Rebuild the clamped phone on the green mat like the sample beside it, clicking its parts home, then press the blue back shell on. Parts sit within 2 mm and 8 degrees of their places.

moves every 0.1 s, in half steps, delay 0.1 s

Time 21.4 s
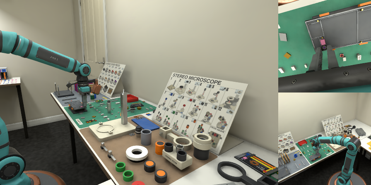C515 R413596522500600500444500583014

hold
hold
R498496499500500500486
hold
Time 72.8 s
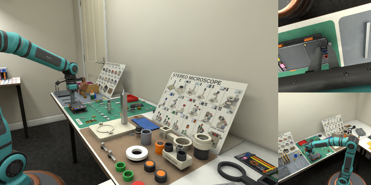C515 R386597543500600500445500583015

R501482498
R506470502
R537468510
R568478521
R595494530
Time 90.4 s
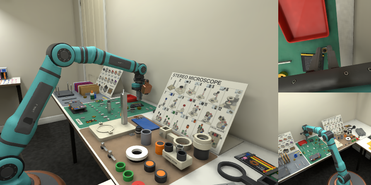C515 R501599570499600500579500561013

R370450471500448500500
R340474465500436500500
R326490462500432500500
R322494462500430500500
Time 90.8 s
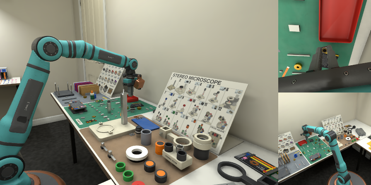C515 R482592567500600500561500579013

R322498461500428500500
R321496461501428502500
R320498460501428502500
R322496459501428502500
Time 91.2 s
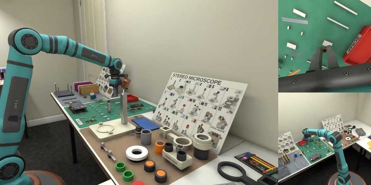C515 R456592561500600500527500596013

R320498460500428502500
R321498459500428502500
R322498461500430502500
R332498462500434500500
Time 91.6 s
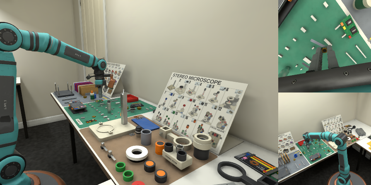C515 R429592555500600500489500599013

R343496466500438500500
R369496472500448502500
R394498477501458503500
R421498482501468503500
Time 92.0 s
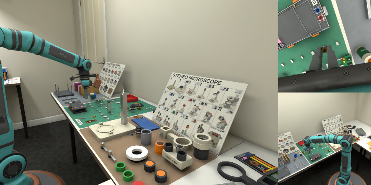C515 R406591550500600500459500591013

R442498487502476501500
R457496491500484500500
R469498494500488500500
R478498494
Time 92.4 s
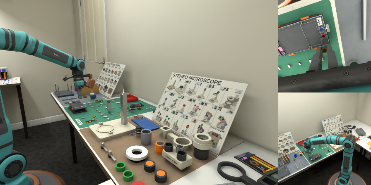C515 R396592548500600500447500585013

R484498495500494500500
hold
hold
hold
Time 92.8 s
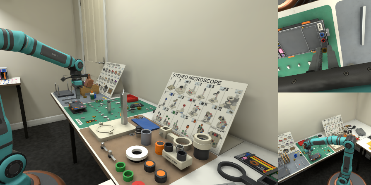C515 R394592548500600500445500583013

R498498499
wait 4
R501498498
hold
hold
R501512498
R498526499
R498534499
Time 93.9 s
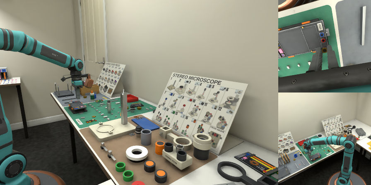C515 R394592548500600500444500583013

R498534499
R499528497
R499522497
hold
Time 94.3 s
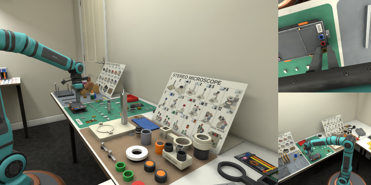C515 R394597548500600500444500583013

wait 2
R501508498
R501500498
hold
R501498498500498500510
R501498498500498500505
hold
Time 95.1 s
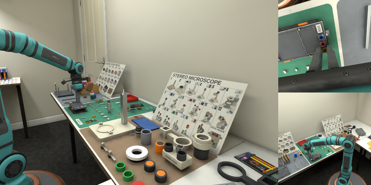C515 R394597548500600500444500583022

hold
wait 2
R501480498500502500500
R508466496500508500500
R531462487500528500500
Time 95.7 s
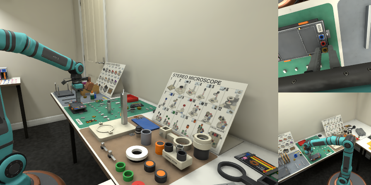C515 R394597548500600500444500583018

R560472475500550500507
R589484466500574500500
R607492461500588500506
R614496465500598500500
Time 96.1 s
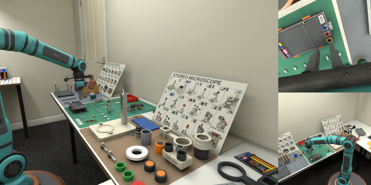C515 R401592545499600500462500592025

R611500473498602499507
R600502492498604498500
R586504517498604498507
R567506552498604498500
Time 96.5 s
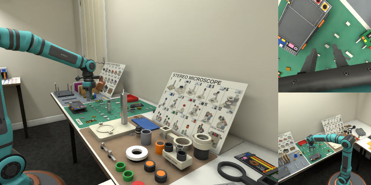C515 R418592541499600500513500599038

R548508582498602499507
R525510609499594498500
R505510621499584498507
R493510613500566500500
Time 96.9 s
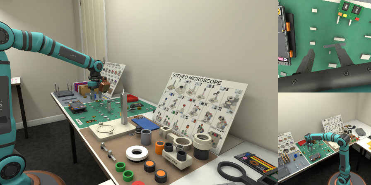C515 R427593551499600500562501578052

R485508596500550500506
R485504574500536500500
R487502555501526498500
R491500539502518501500
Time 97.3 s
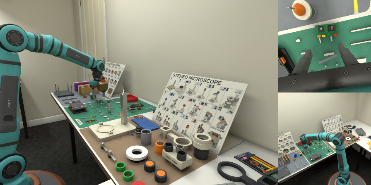C515 R426595567499600499583501555065

R494500529502512501500
R495500520502508501500
R495500513500506500500
R495498509
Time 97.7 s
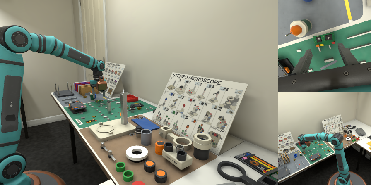C515 R425596573499600500588501548065

hold
hold
hold
hold
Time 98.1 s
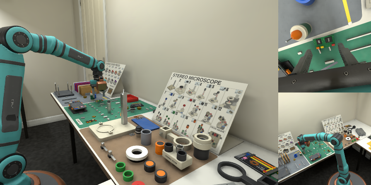C515 R425596574499600500588501547065

R503510495
R505522491
R505530491
R502532492
R501526494
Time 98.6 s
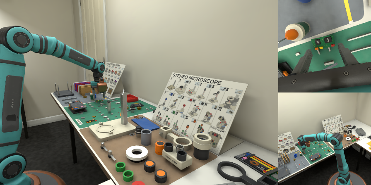C515 R425599573499600500588501547065

R500522496
R499514497
R498510499
R498506499
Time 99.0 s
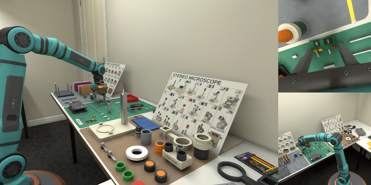C515 R426603573499600500588501547065

hold
hold
hold
hold
R498496499501500498497
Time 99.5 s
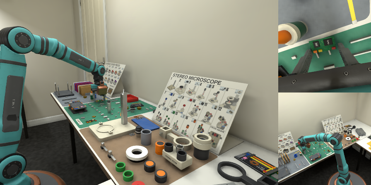C515 R426604573499600500588501547065

hold
R498496499500500500497
hold
R498498499500500500497
